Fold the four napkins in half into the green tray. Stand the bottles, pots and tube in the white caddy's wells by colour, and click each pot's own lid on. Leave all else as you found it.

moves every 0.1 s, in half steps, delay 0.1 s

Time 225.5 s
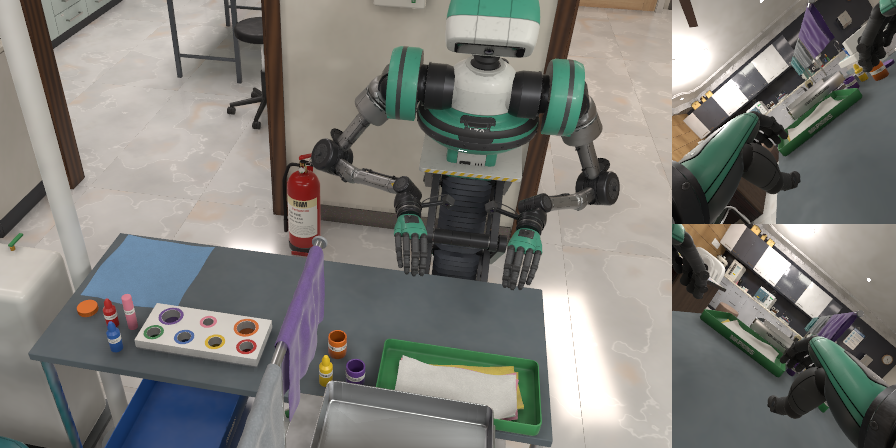C536 R549757556498579438498438421054t515512624i521581626m504581626r487582622l472584610e500748672 L601757545477579443530562573054t515488625i521418625m504418626r487418622l472416609e684755642

L500500500
hold
R500500500
B500498500
B500494500
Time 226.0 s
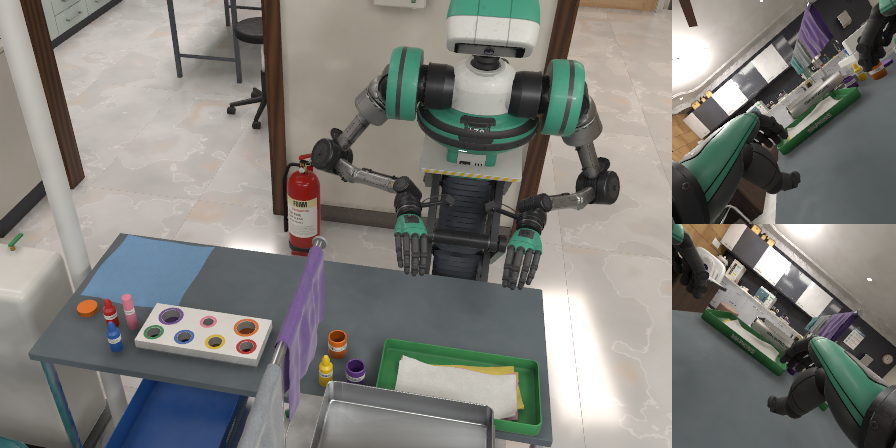C536 R549757556498579439498439421054t515512624i521581626m504581626r487582622l472584610e500748673 L601757546477579443530562573054t515488625i521418625m504418626r487418622l472416609e685755643

B499490500
B499485500
B499481500
B499476500
B499472500
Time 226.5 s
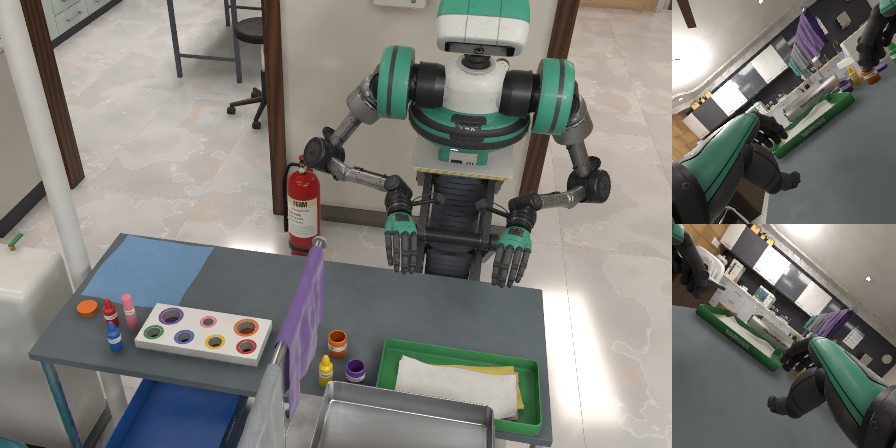C536 R544757558498579439498439421054t515512624i521581626m504581626r487582622l472584610e494748674 L596757547477579443530562573054t515488625i521418625m504418626r487418622l472416609e679755644

B499468500
B498465500
B498461500
B498458500
B497454500
